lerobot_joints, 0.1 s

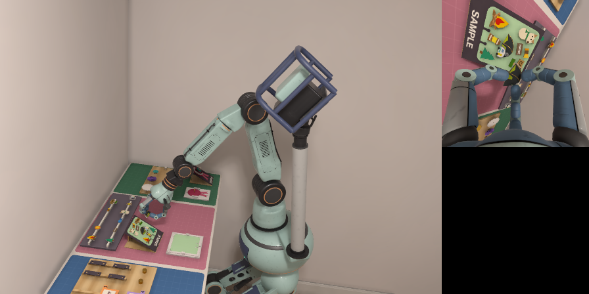R joints -2 3 128 -4 6 27, 466 14 106, 54 1 -84, 79 -36 50, 24, tips 0 -21 132, 16 10 132, -17 10 133. Torso joints 164. Base. Camera 495 1226 1004, -22 -88 -43, -98 19 11
{"j1.pos": -1.7, "j2.pos": 2.5, "j3.pos": 128.0, "j4.pos": -4.5, "j5.pos": 6.0, "j6.pos": 27.1, "grip.pos": 17, "thumb_x.pos": 0.0, "thumb_y.pos": -21.1, "thumb_z.pos": 132.3, "index_x.pos": 16.4, "index_y.pos": 10.0, "index_z.pos": 132.3, "middle_x.pos": -16.9, "middle_y.pos": 10.1, "middle_z.pos": 132.5, "t1.pos": 164.5, "forward.pos": 0.0, "left.pos": 0.0, "turn_left.pos": 0.0}

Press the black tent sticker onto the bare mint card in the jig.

{"j1.pos": -4.6, "j2.pos": 1.3, "j3.pos": 129.0, "j4.pos": -2.9, "j5.pos": 14.7, "j6.pos": 28.0, "grip.pos": 14, "thumb_x.pos": 0.0, "thumb_y.pos": -18.8, "thumb_z.pos": 131.2, "index_x.pos": 16.0, "index_y.pos": 8.8, "index_z.pos": 131.8, "middle_x.pos": -14.7, "middle_y.pos": 8.9, "middle_z.pos": 131.1, "t1.pos": 164.5, "forward.pos": 0.0, "left.pos": -0.1, "turn_left.pos": 0.0}
